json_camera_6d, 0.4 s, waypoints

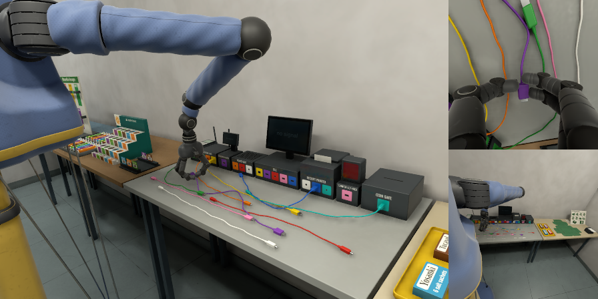R -137 125 1379, 6 91 40, -93 20 -31, 10, tips 0 -19 158, 15 6 160, -15 20 160. Base. Camera 570, -9 -95 -31
{"arm": {"position": [-0.137, 0.125, 1.379], "rotation": [0.363, 0.358, -0.861, -0.930, 0.195, -0.311], "gripper": 0.010, "thumb": [0.000, -0.019, 0.158], "index": [0.015, 0.006, 0.160], "middle": [-0.015, 0.020, 0.160]}, "base": [0.000, 0.000, 0.000]}

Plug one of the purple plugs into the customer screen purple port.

{"arm": {"position": [-0.141, 0.156, 1.379], "rotation": [0.406, 0.356, -0.842, -0.913, 0.204, -0.354], "gripper": 0.000, "thumb": [0.000, 0.002, 0.146], "index": [0.015, -0.010, 0.149], "middle": [-0.015, 0.001, 0.151]}, "base": [0.000, 0.000, -0.001]}
